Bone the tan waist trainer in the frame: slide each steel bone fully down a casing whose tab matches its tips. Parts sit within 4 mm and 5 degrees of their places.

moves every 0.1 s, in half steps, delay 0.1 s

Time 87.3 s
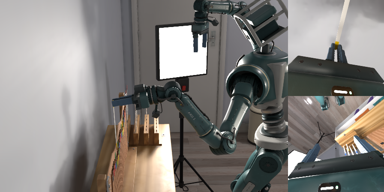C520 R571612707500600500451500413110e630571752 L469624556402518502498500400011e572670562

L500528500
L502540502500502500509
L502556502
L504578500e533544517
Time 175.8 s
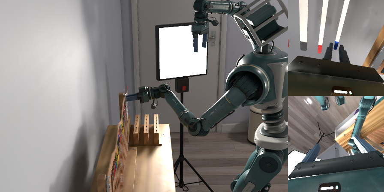C520 R571612707500600500451500413110e630571752 L470676704402518502498500400021e561691642

L500500500500500500479
hold
hold
hold
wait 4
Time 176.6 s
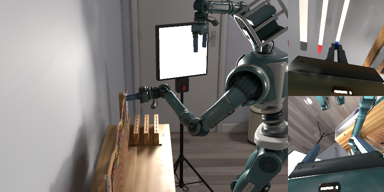C520 R571612707500600500451500413110e630571752 L470676704402518502498500400011e561691642

L500498500
L500486500
L500466502e488488503
L500436502e480478509
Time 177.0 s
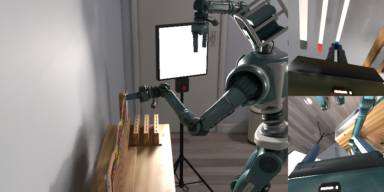C520 R571612707500600500451500413110e630571752 L470674704402518502498500400010e561691643

L500412500e475470517
L502398498
L508400498
L522418493
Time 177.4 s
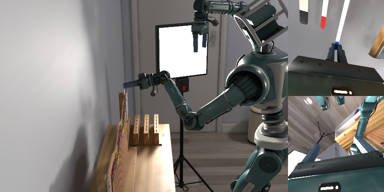C520 R571612707500600500451500413110e630571752 L471654704402518502498500400010e556685646

L539442484
L559466466
L570486451e513530471
L553496428
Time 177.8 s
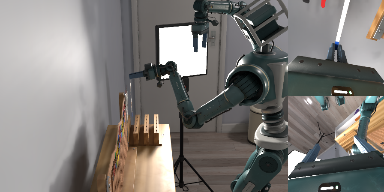C520 R571612707500600500451500413110e630571752 L481643699402518502498500400010e555683648

L528500411
L508502398
L499502390
L493500388
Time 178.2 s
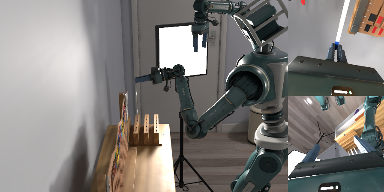C520 R571612707500600500451499413110e630571752 L487643680402518502498500400010e557690635

L493500386e506514410
L493500388e510510406
L493500388
L493500388
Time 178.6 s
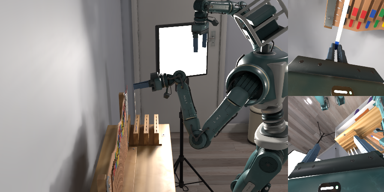C520 R571612707500600500451500413110e630571752 L485643655402517502498500400010e559693617

L493500388
L493500390
L493500390
L493498388
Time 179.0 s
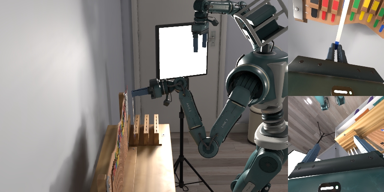C520 R571612707500600500451500413110e630571752 L484643631402518502498500400010e565694599

L493500388
L491500390
L491500390
L493500390
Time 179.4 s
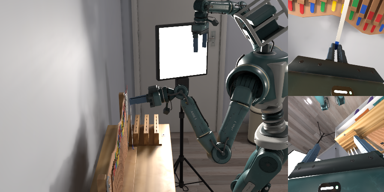C520 R571612707500600500451500413110e630571752 L482643607402518502498500400010e574694585

L493500388
L493500388
L493498388
L493492390500500500500
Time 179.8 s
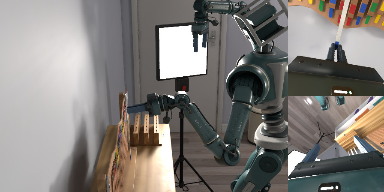C520 R571612707500600500451499413110e630571752 L480643582402518502498500400010e581692577

L492482394
L492462402
L494440410
L495424420
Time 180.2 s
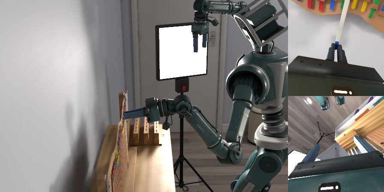C520 R571612707500600500451500413110e630571752 L478637560402518502498500400010e581686569

L495416426
L495414430
L495418432
L493428440500500502500
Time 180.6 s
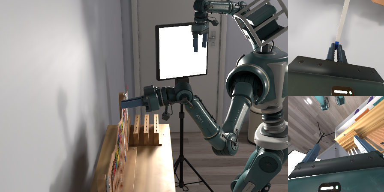C520 R571612707500600500451500413110e630571752 L477619544402518502498500400010e574671561

L486440449
L474462463
L461482476
L464496489
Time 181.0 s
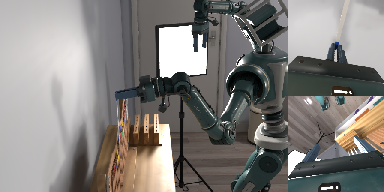C520 R571612707500600500451500413110e630571752 L473608534402518503497500400010e570657556

L476500495
L488502498
hold
hold
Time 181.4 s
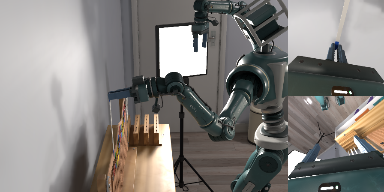C520 R571612707500600500451500413110e630571752 L468608532402518502498500400010e568652556

L500500500
hold
L500504500500500502509
L500512500
L498520500500500500500e508512498
L498524500500500500509
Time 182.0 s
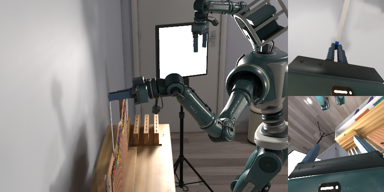C520 R571612707500600500451500413110e630571752 L468609532401517502498500400011e569654556

L500534500
L502544500
L502564500
L502586500
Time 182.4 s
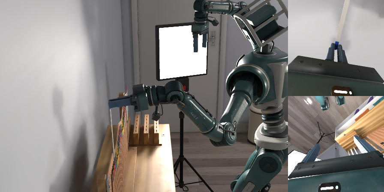C520 R571612707500600500451500413110e630571752 L468616532401517502498500400011e570659557

L504600500
L504606502500500498500
L504602502
L502600502
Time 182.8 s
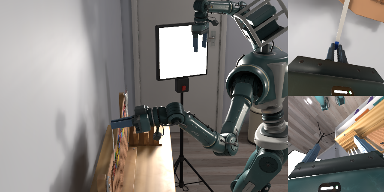C520 R571612707500600500451500413110e630571752 L469637532402517502498500400011e575673562

L502588500
L502572500
L500554500
L500540500
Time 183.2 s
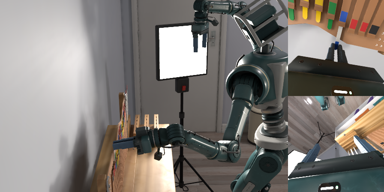C520 R571612707500600500451500413110e630571752 L470656533402518502498500400012e579683567

L500528500
L500526500
L500530500
L498530498
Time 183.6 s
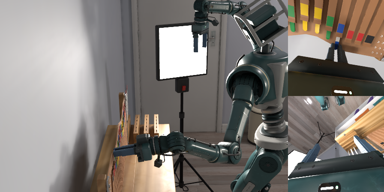C520 R571612707499600500451499413110e630571752 L470662533401517502498499400011e580685570

L498516498
L498508500
hold
hold
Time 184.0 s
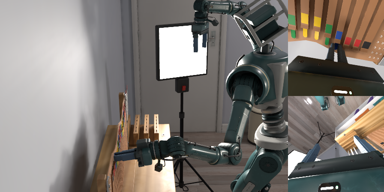C520 R571612707500600500451500413110e630571752 L470666533402518502498500400011e581687570

L512498501500500500510
L528494499
L546486504
L551480514
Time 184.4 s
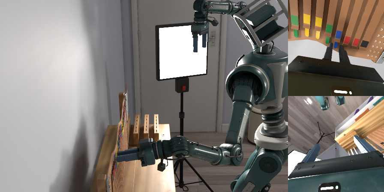C520 R571612707500600500451500413110e630571752 L474665533402518502498500400021e582688571

L538472538
L523464563
L512456585
L506454596
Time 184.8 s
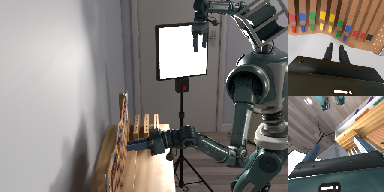C520 R571612707500600500451500413110e630571752 L482658543402518502498500400021e588691572

L502452598
L502456600
L502458600
L502458602
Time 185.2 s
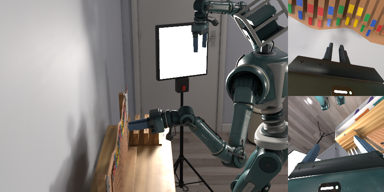C520 R571612707500600500451500413110e630571752 L482649564402517502498500400021e587693575

L502462602
L504466602
L504470604
L502474604
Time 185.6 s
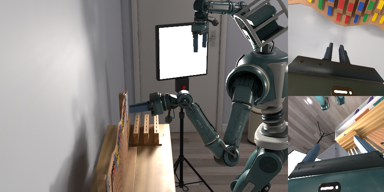C520 R571612707500600500451500413110e630571752 L483641587402517502498500400021e580693578

L502478606
L503482608
L503488608
L503494608
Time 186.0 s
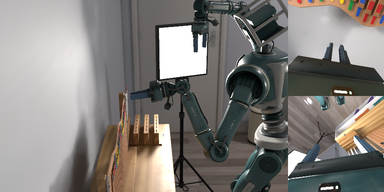C520 R571612707500600500451500413110e630571752 L483636610401517502498500400021e570690582

L501502608
L501506608
L501512608
L499518610
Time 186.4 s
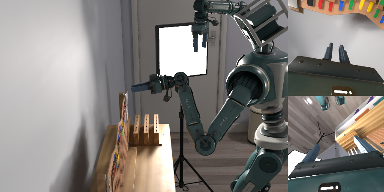C520 R571612707500600500451500413110e630571752 L484636633401517502498500400021e560688593

L497524608
L496528606500500500500
L498532604
L498536602e497504566
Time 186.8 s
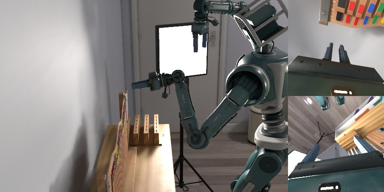C520 R571612707500600500451500413110e630571752 L483642657401517502498500400021e555690609

L498540600e501504560
L496542600e505504562
L496544600e509504562
L498548598e511502561
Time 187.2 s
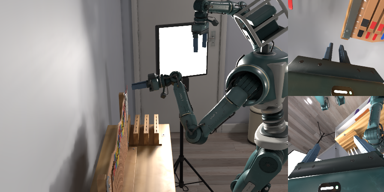C520 R571612707500600500451500413110e630571752 L482651679401517502498500400021e556691624

L498550596e514498559
L496550594e514496559
L496552594e511492561
L494552590
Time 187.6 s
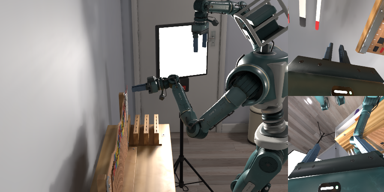C520 R571612707500600500451500413110e630571752 L482661700401517502498500400021e558691637

L491542576
L484534557
L469520535
L459510516
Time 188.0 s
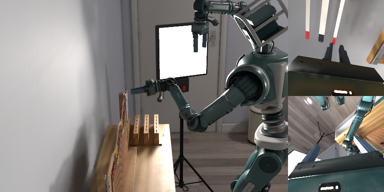C520 R571612707500600500451500413110e630571752 L479670715401517502498500400021e560688648

L464504504
L476502501500500498500
L486500499
hold
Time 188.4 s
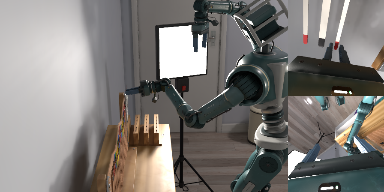C520 R571612707500600500451500413110e630571752 L472671716402517502498500400021e558684651

hold
hold
L500500498500500500479
hold
L500500500
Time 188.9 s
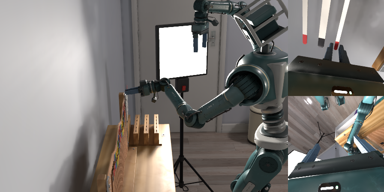C520 R571612707500600500451500413110e630571752 L472671716402517502498500400015e557684651

hold
L500492500
L500478500
L502452502
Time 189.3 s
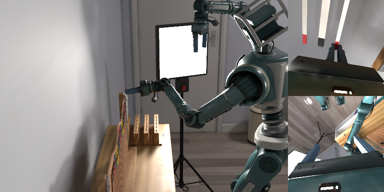C520 R571612707500600500451500413110e630571752 L472670716402517502498500400010e557684651

L502424502
L502406500e477462515
L502398498
L510408494
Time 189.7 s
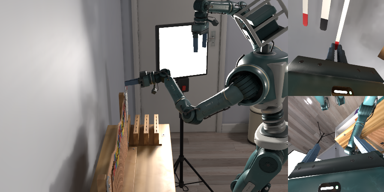C520 R571612707500600500451500413110e630571752 L472656716402517502498500400010e554678654

L526428489
L545450476
L564474461
L561490440
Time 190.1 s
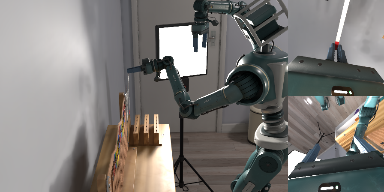C520 R571612707500600500451500413110e630571752 L478639713402517502498500400010e552674656

L541498420e500538446
L518502403
L502502394
L495502390
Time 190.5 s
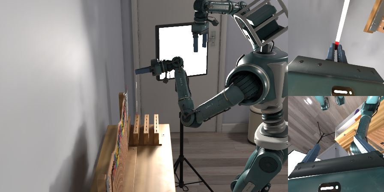C520 R571612707500600500451499413110e630571752 L487638697402517502498500400010e553682645

L493502390
L493500390e500520416
L495500390e502516412
L495500390500500500500
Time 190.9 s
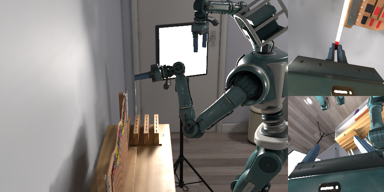C520 R571612707500600500451499413110e630571752 L486638673402517502498500400010e553688629

L493500390
L493500392
L495500390
L495498392
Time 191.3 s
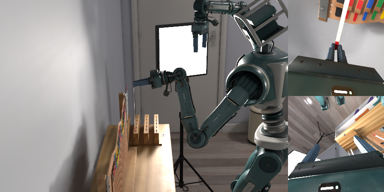C520 R571612707500600500451499413110e630571752 L485638649402517503497500400010e556690610

L493498390
L493500390
L493500392e539500432
L491500390
